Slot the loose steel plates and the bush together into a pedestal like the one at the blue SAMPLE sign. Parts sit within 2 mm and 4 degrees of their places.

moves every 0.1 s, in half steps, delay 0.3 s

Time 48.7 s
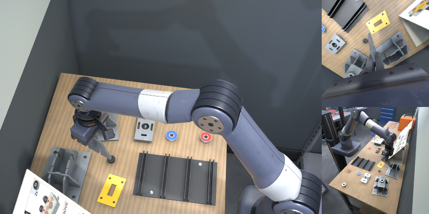C554 R462783419501600500456500410006e538701393

R445514506502472501500
R454520505502480501500
R472524502499490502500
R489522501
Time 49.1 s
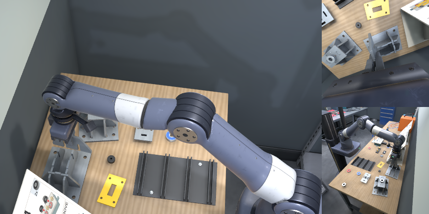C554 R447785421501600500481500402006e526716395

R499512502
hold
hold
hold
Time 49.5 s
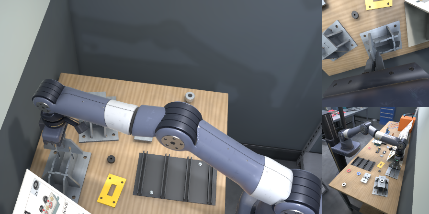C554 R443790421500600499485499401006e523723396

hold
hold
R503496500
hold
hold
R503496500
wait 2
R503502500
R504508498
R503514500
R503516500
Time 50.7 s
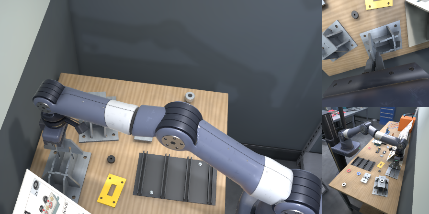C554 R443790421500600499485500401006e523723396

R503522500
R503524500
R502526501
R502526501
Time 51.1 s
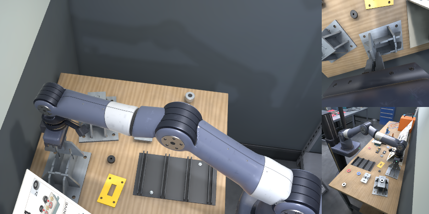C554 R443794421500600499485499401006e523724396

R503526500
R503526500
R503526500
R504528501
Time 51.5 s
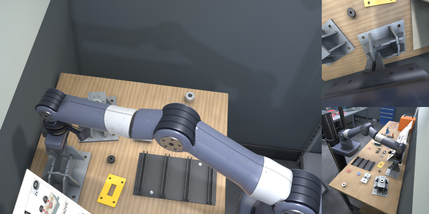C554 R443801421500600499485499401006e522726396

R503526500
R503524500
R503520500
R502512501
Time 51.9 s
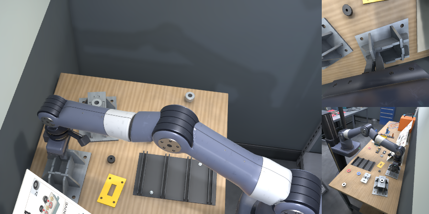C554 R443807421500600499485499401006e521728397

hold
hold
R503502500501500498522
R503500500
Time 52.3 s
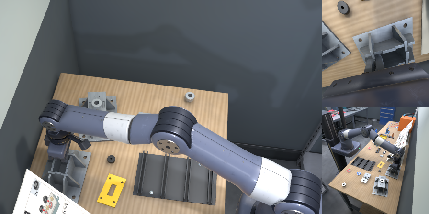C554 R443811421500600500485500401006e520729397

R503498500500500500500
hold
hold
hold
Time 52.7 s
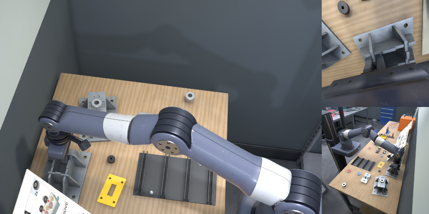C554 R443811421500600500485500401019e520729397

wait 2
R503468500
R503436500
R507422504
R516428509500502500540
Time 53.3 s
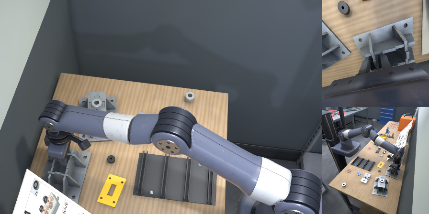C554 R443810421500600500485500401028e521728397

R525450514500512500540
R533470517500524500540
R539486523498532499540
R545492528500536500534
